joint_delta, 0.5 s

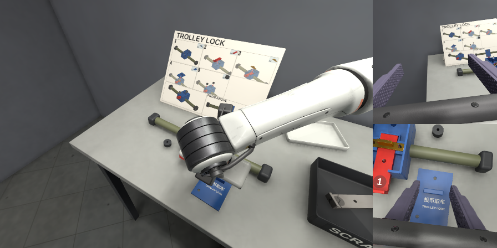R joints 100 19 -103 124 -106 98 141, 395 -106 854, 38 -28 -88, -59 -81 0, 59. L joints -14 42 56 114 114 -70 139, 426 414 1057, 81 -58 -7, -58 -81 3, 128. Torso joints 280. Base. Camera 153 -4 1254, 73 -3 -68, -5 -100 0

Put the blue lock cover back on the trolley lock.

R481496483493476491508500 B500500500
